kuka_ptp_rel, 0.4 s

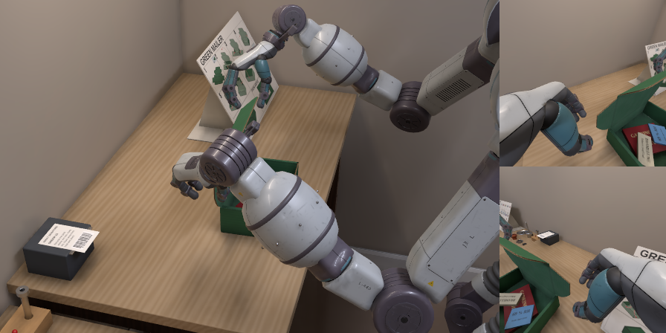R joints 51 25 -4 102 56 -90 11, 736 -216 194, -14 42 -90, 95 31 -1, 42, tips 21 27 153, 30 89 154, 6 90 154. L joints 47 19 3 109 47 -94 12, 714 216 191, -9 -44 -89, -98 20 0, 42, tips 22 -27 153, 30 -89 155, 6 -89 155. Torso joints 480. Base. Camera 327 1342 1028, 21 -81 -54, -97 -26 1

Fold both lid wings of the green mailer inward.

R: PTP_REL {A1 -1.55, A2 -0.97, A3 -0.46, A4 2.76, A5 -4.79, A6 1.50, A7 4.90}
R: GRIP(37.4)
R: SET_thumb({thumb_x 0.0, thumb_y 4.3, thumb_z -0.1})
R: SET_index({index_x 0.1, index_y -3.4, index_z -0.5})
R: SET_middle({middle_x 0.0, middle_y -3.7, middle_z 0.0})
L: PTP_REL {A1 -1.51, A2 -1.48, A3 -0.38, A4 2.38, A5 -4.87, A6 1.20, A7 4.38}
L: GRIP(36.4)
L: SET_thumb({thumb_x -0.1, thumb_y -3.5, thumb_z 0.0})
L: SET_index({index_x 0.0, index_y 4.1, index_z -0.1})
L: SET_middle({middle_x -1.0, middle_y 3.1, middle_z 0.4})
